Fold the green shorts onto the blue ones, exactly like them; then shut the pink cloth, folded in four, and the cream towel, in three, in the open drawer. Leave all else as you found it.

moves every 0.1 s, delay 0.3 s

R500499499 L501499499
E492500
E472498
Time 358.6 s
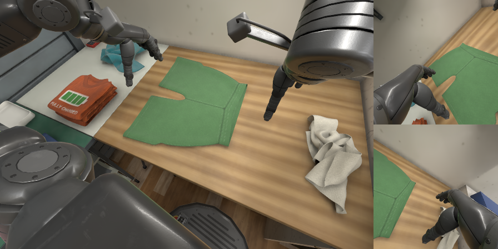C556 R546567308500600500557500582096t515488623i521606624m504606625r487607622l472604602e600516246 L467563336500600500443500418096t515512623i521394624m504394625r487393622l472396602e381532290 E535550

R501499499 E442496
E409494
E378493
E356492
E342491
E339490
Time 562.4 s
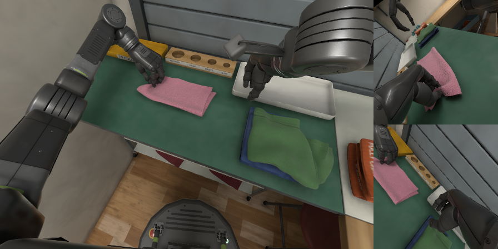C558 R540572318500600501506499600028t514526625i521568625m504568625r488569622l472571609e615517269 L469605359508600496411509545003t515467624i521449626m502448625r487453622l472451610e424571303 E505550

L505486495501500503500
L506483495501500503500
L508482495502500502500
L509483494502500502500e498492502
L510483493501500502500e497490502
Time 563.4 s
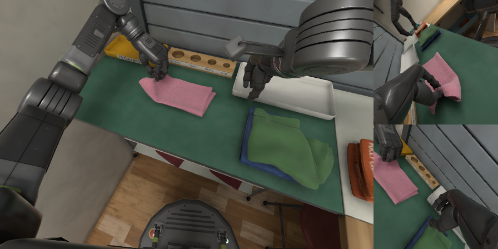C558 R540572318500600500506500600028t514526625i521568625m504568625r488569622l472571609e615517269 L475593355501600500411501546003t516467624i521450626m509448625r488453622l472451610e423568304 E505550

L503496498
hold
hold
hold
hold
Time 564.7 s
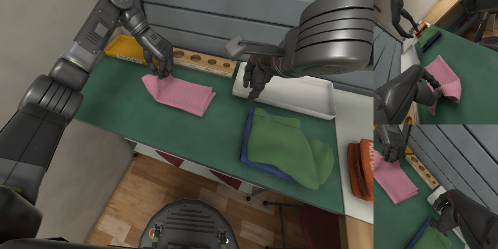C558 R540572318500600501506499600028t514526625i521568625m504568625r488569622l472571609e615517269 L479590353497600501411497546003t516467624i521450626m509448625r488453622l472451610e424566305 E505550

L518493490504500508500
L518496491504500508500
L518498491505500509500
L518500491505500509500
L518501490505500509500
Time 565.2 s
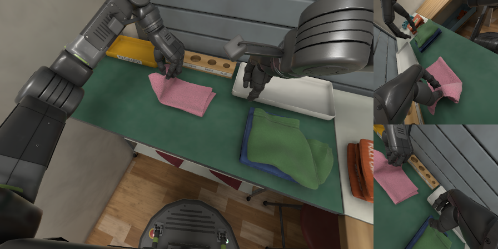C558 R540572318500600501506499600028t514526625i521568625m504568625r488569622l472571609e615517269 L486587349485599508412483545003t516467624i521450626m509448625r488453622l472451610e427562307 E505550

L517504491505500509500
L517506491505501509500
L517509491505500509500e514493504
L517510490505500509500e512489504
L516510491505500509500e513490504
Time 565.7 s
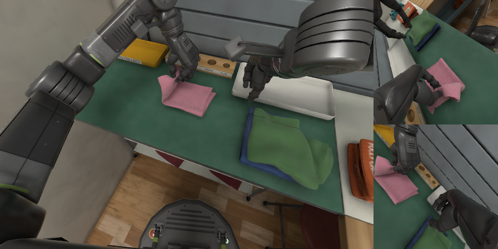C558 R540572318500600501506499600028t514526625i521568625m504568625r488569622l472571609e615517269 L494588346470594515416467543003t516467624i521450625m509448625r488453622l472451610e434560308 E505550

L516510491504500508500e515490503
L515512492504500508500e515490503
L515513493504500508500e516493501
L513515493504500507500
L513515493504500507500
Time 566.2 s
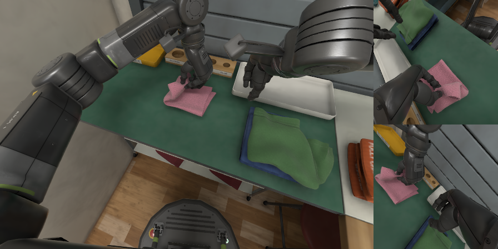C558 R540572318500600501506499600028t514526625i521568625m504568625r488569622l472571609e615517269 L502593342457587522422452540003t516467624i521451625m509448625r488453622l472451610e440555310 E505550

L511515493503500506500
L509512495503500505500
L506509496502500503500
L503505497502500502500
L501502498
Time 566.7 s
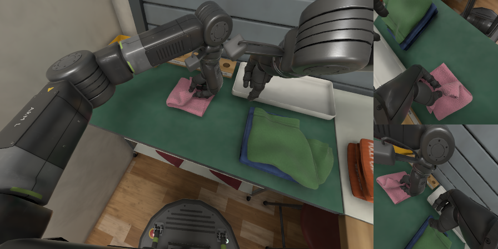C558 R540572318500600501506499600028t514526625i521568625m504568625r488569622l472571609e614517269 L508600339447580527429440537003t516467624i521451625m509448625r488453622l472451610e448556310 E505550

hold
hold
hold
hold
L499499499
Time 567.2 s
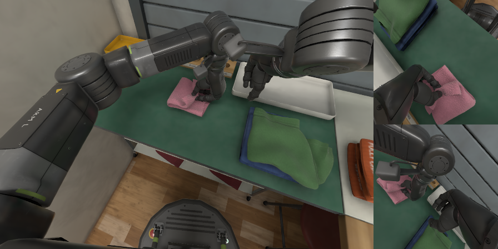C558 R540572318500600501506499600028t514526625i521568625m504568625r488569622l472571609e614517269 L509602339445579529430438536003t516467624i521451625m509448625r488453622l472451610e449557309 E505550

L498499499
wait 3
L499498499499500499500t505456477i496526486
L499498499498500498500t503467485i498515492m496506496r499494501l499495500
L500498499497500495500t500492496i500494499m495490499r499486501l498484501
L500498499496500493500t499511500i500479500m498484500r499477500l499477500
L500497498495500490500t500516501i499480500m498481500r500483499l500483500
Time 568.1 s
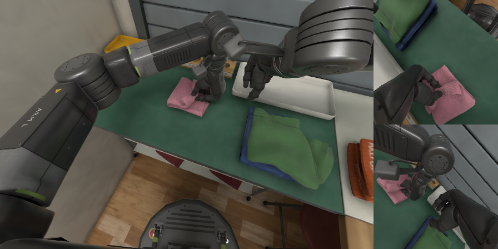C558 R540572318500600501506499600028t514526625i521568625m504568625r488569622l472571609e614517269 L509602339446580527429440537004t516466624i522449626m506446626r487450622l472449610e449557310 E505550

L500497498494500488500t500518501i499481498m499486500r501491499l501491499
L501497498493500486500t500507500i499492499m499494500r501494499l502494499
L501497498493500486500t500501500m500498500
L501498498493500486500i500500501l501497500
L501498498493500486500i500501501
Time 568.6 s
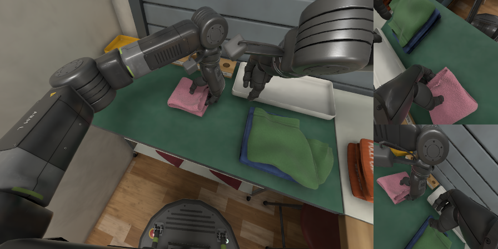C558 R540572318500600501506499600028t514526625i521568625m504568625r488569622l472571609e615517269 L511601338462590519420457542041t515481624i521425624m504426625r487428621l472426609e444560309 E505550

L500499498493500487500t500499500
L500498498494500487500i500502500
L500499497494500487500
L501499497494500487500m500501500
L501500497494500489500
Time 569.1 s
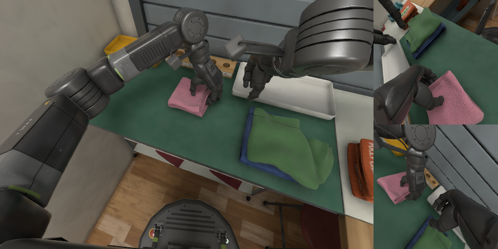C558 R540572318500600501506499600028t514526625i521568625m504568625r488569622l472571609e615517269 L512601337483598509413481545039t515480624i521426625m504426625r487426621l473424609e438566307 E505550

L501500498495500490500
L500500498497500493500
L500500498498500495500e496502499
hold
hold
